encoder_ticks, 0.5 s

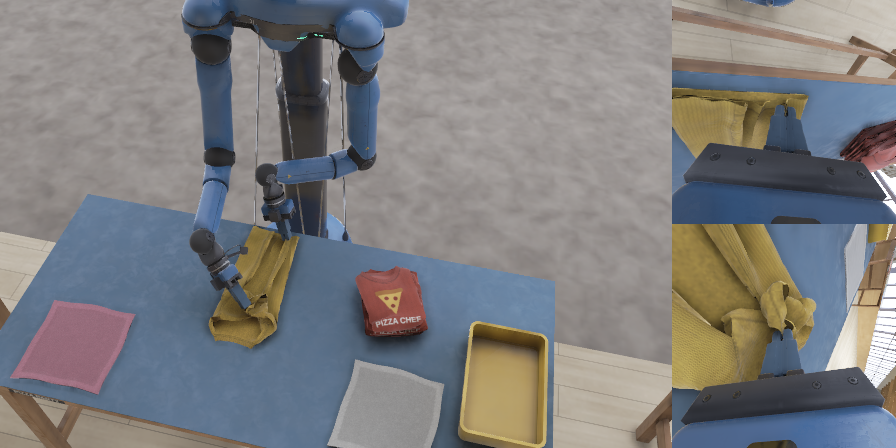R joints -9 12 79 41 -61 29, 594 -9 45, 41 64 -65, 32 57 76, 2. L joints -57 -10 111 -25 -106 50, 303 42 28, 29 31 -91, -3 95 31, 3. Torso joints 686. Base. Camera 1587 454 1691, -63 -12 -77, -21 98 1
1949,2180,2950,2511,1358,2373,2,1400,1929,3315,1760,846,2619,3,686,0,0,2048

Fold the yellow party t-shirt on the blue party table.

2006,2194,2909,2597,1316,2311,0,1400,1929,3314,1759,846,2619,1,686,0,0,2048
